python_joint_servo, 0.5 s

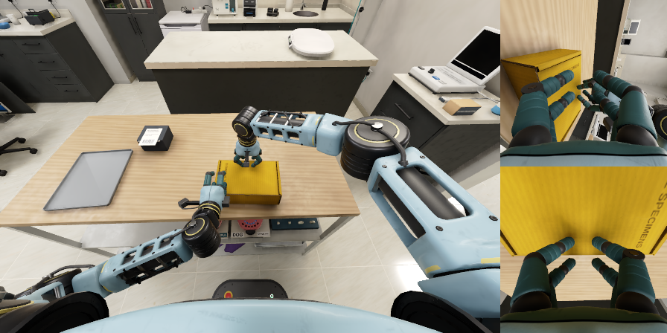R joints 87 3 -106 60 87 -69 -29, 565 9 98, 16 0 -99, 3 100 0, 23, tips 19 -20 131, 19 19 130, -19 20 131, -19 -21 131. L joints 9 38 -60 133 -37 -76 -108, 441 107 146, 93 -1 -38, 38 1 93, 27, tips 19 22 131, 19 -21 131, -19 -21 131, -19 23 131. Torso joints 751. Base. Head 0 52. Camera 128 2 624, 61 0 -79, 0 -100 0
right.servo_j([1.516, 0.047, -1.857, 1.047, 1.520, -1.210, -0.502])
right.gripper.move(0.023)
right.move_thumb(0.019, -0.020, 0.131)
right.move_index(0.019, 0.019, 0.130)
right.move_middle(-0.019, 0.020, 0.131)
right.move_ring(-0.019, -0.021, 0.131)
left.servo_j([0.158, 0.671, -1.053, 2.325, -0.644, -1.327, -1.886])
left.gripper.move(0.027)
left.move_thumb(0.019, 0.022, 0.131)
left.move_index(0.019, -0.021, 0.131)
left.move_middle(-0.019, -0.021, 0.131)
left.move_ring(-0.019, 0.023, 0.131)
torso.move(0.751)
base.move(0.000, 0.000, 0.000)
head.move(-0.002, 0.909)

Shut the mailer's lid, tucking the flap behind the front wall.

right.servo_j([1.559, 0.078, -1.825, 1.095, 1.538, -1.276, -0.340])
right.gripper.move(0.018)
right.move_thumb(0.019, -0.018, 0.131)
right.move_index(0.019, 0.018, 0.131)
right.move_middle(-0.019, 0.016, 0.131)
right.move_ring(-0.019, -0.016, 0.131)
left.servo_j([0.137, 0.774, -1.036, 2.266, -0.876, -1.187, -1.692])
left.move_index(0.019, -0.022, 0.132)
left.move_middle(-0.019, -0.022, 0.131)
left.move_ring(-0.019, 0.022, 0.131)
